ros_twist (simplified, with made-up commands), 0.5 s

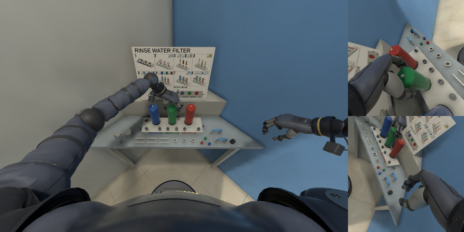R 343 -417 283, 0 0 -100, 79 61 0, 25, tips 15 27 125, 23 66 126, 7 67 126, -10 41 66, -21 39 60. L 567 11 177, 0 1 -100, 9 100 1, 64, tips 15 -6 124, 24 -85 126, 6 -85 125, -10 -42 58, -22 -40 53. Base. Head 0 55. Camera 123 0 737, 57 0 -82, 0 -100 0

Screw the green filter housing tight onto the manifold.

right_twist: {linear: {x: 0.000, y: 0.001, z: 0.000}, angular: {x: 0.00, y: 0.00, z: 0.00}}
right_gripper: {position: 0.025}
right_thumb: {thumb_x: 0.000, thumb_y: 0.000, thumb_z: 0.000}
right_index: {index_x: 0.000, index_y: 0.000, index_z: 0.000}
right_middle: {middle_x: 0.000, middle_y: 0.000, middle_z: 0.000}
right_ring: {ring_x: 0.000, ring_y: 0.000, ring_z: 0.000}
right_little: {little_x: 0.000, little_y: 0.000, little_z: 0.000}
left_twist: {linear: {x: 0.003, y: 0.001, z: 0.000}, angular: {x: 0.00, y: 0.01, z: 1.70}}
left_gripper: {position: 0.063}
left_thumb: {thumb_x: 0.000, thumb_y: -0.005, thumb_z: 0.000}
left_index: {index_x: 0.000, index_y: 0.000, index_z: 0.000}
left_middle: {middle_x: 0.000, middle_y: 0.000, middle_z: 0.000}
left_ring: {ring_x: 0.000, ring_y: 0.005, ring_z: 0.008}
left_little: {little_x: -0.001, little_y: 0.000, little_z: 0.006}
cmd_vel: {linear: {x: 0.000, y: 0.000}, angular: {z: 0.000}}
head: {pan: 0.00, tilt: 0.00}
